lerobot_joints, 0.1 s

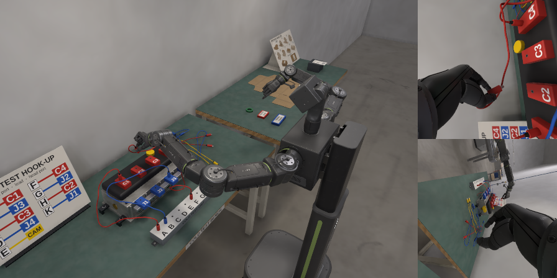R joints 87 91 -69 102 138 -70 -94, 449 -360 279, 55 19 -81, -10 98 16, 15, tips 13 20 105, 13 58 105, 6 36 62, -8 34 56, -18 32 50. L joints 104 63 -95 78 78 -40 -36, 678 436 281, 55 47 -69, -72 68 -11, 2, tips 15 -29 104, 13 -50 105, 6 -38 52, -9 -36 47, -18 -35 43. Torso joints 656. Base. Camera -247 1167 1137, 48 -66 -58, -81 -59 1
{"right_j1.pos": 87.2, "right_j2.pos": 91.1, "right_j3.pos": -69.2, "right_j4.pos": 102.3, "right_j5.pos": 137.5, "right_j6.pos": -70.5, "right_j7.pos": -94.3, "right_grip.pos": 18, "right_thumb_x.pos": 12.9, "right_thumb_y.pos": 20.0, "right_thumb_z.pos": 104.8, "right_index_x.pos": 12.9, "right_index_y.pos": 58.3, "right_index_z.pos": 104.9, "right_middle_x.pos": 5.7, "right_middle_y.pos": 36.1, "right_middle_z.pos": 61.8, "right_ring_x.pos": -8.4, "right_ring_y.pos": 33.5, "right_ring_z.pos": 55.7, "right_little_x.pos": -17.6, "right_little_y.pos": 32.5, "right_little_z.pos": 49.7, "left_j1.pos": 104.5, "left_j2.pos": 63.3, "left_j3.pos": -95.0, "left_j4.pos": 77.8, "left_j5.pos": 78.0, "left_j6.pos": -39.7, "left_j7.pos": -35.7, "left_grip.pos": 3, "left_thumb_x.pos": 15.3, "left_thumb_y.pos": -29.3, "left_thumb_z.pos": 103.8, "left_index_x.pos": 13.1, "left_index_y.pos": -50.1, "left_index_z.pos": 104.5, "left_middle_x.pos": 5.6, "left_middle_y.pos": -38.2, "left_middle_z.pos": 52.2, "left_ring_x.pos": -8.7, "left_ring_y.pos": -36.3, "left_ring_z.pos": 46.6, "left_little_x.pos": -18.4, "left_little_y.pos": -35.3, "left_little_z.pos": 42.7, "t1.pos": 655.6, "forward.pos": 0.0, "left.pos": 0.0, "turn_left.pos": 0.0}

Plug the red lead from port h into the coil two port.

{"right_j1.pos": 87.3, "right_j2.pos": 91.0, "right_j3.pos": -69.1, "right_j4.pos": 102.2, "right_j5.pos": 137.4, "right_j6.pos": -70.6, "right_j7.pos": -94.2, "right_grip.pos": 17, "right_thumb_x.pos": 13.0, "right_thumb_y.pos": 20.1, "right_thumb_z.pos": 104.9, "right_index_x.pos": 12.8, "right_index_y.pos": 58.7, "right_index_z.pos": 104.7, "right_middle_x.pos": 5.7, "right_middle_y.pos": 36.2, "right_middle_z.pos": 62.0, "right_ring_x.pos": -8.4, "right_ring_y.pos": 33.6, "right_ring_z.pos": 55.7, "right_little_x.pos": -17.3, "right_little_y.pos": 32.4, "right_little_z.pos": 49.7, "left_j1.pos": 101.6, "left_j2.pos": 64.0, "left_j3.pos": -101.0, "left_j4.pos": 79.2, "left_j5.pos": 67.6, "left_j6.pos": -32.8, "left_j7.pos": -30.6, "left_grip.pos": 0, "left_thumb_x.pos": 14.3, "left_thumb_y.pos": -45.3, "left_thumb_z.pos": 97.8, "left_index_x.pos": 16.1, "left_index_y.pos": -33.1, "left_index_z.pos": 97.5, "left_middle_x.pos": 5.6, "left_middle_y.pos": -37.4, "left_middle_z.pos": 52.8, "left_ring_x.pos": -8.8, "left_ring_y.pos": -36.6, "left_ring_z.pos": 46.3, "left_little_x.pos": -18.0, "left_little_y.pos": -35.1, "left_little_z.pos": 43.0, "t1.pos": 654.6, "forward.pos": 0.1, "left.pos": 0.1, "turn_left.pos": 0.0}
